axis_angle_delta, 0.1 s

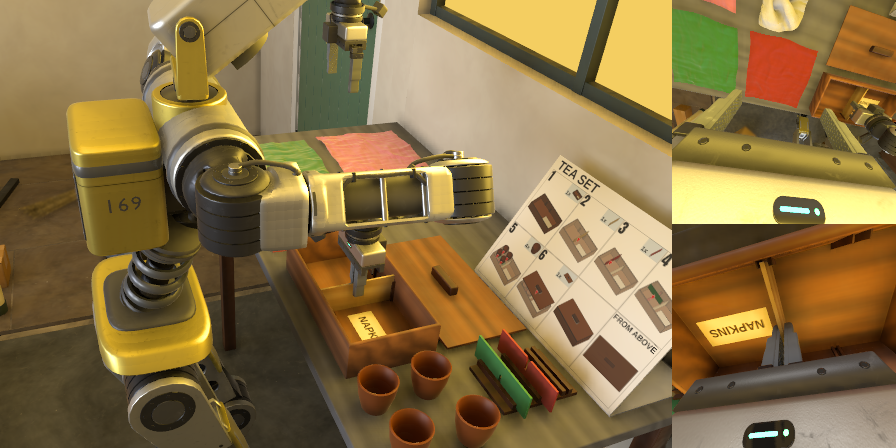R 338 9 51, 1 0 -100, 0 100 0, 3. L 418 338 352, 0 0 -100, 0 -100 0, 110. Base. Camera -100 -850 803, 34 77 -53, 93 -37 7

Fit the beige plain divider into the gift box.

right position: 0.0 -0.1 -0.2; rotation: -0.18 -0.80 -0.57 0.1; gripper: 2.4
left position: 0.0 0.0 0.0
base: 0.0 0.0 0.0
